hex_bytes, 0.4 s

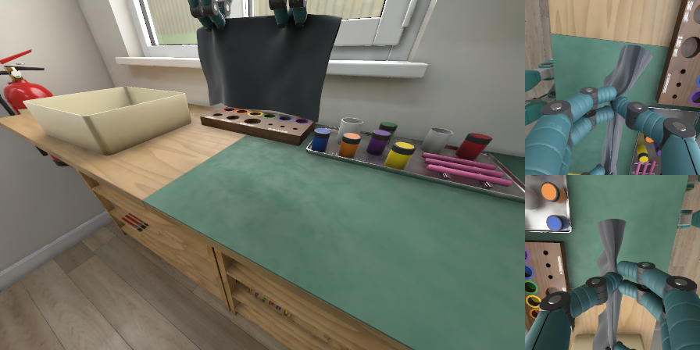R 41 -41 300, 0 100 0, -41 1 -91, 0, tips 0 -1 140, 12 13 144, -12 14 145. L -71 -42 352, 0 100 0, 43 0 90, 0, tips 0 9 142, 12 -4 145, -12 -5 144. Base. Head 25 35. Camera 211, 0 57 82, 100 0 0

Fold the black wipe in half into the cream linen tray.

800800800800800800FFF800800800800800800800800800800800800800800800FFF8008008008008008008008008008179AF800800800
